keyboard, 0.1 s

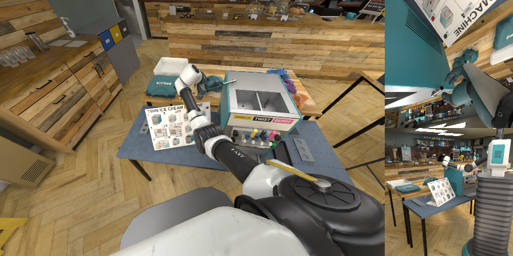R 149 419 650, 94 10 34, -27 83 49, 26, tips 15 26 124, 24 67 125, 6 67 125, -10 40 65, -21 39 60. Base. Head -20 52. Camera 1544, 0 79 62, 100 0 0

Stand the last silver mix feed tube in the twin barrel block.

> f2 s1 q1 l2
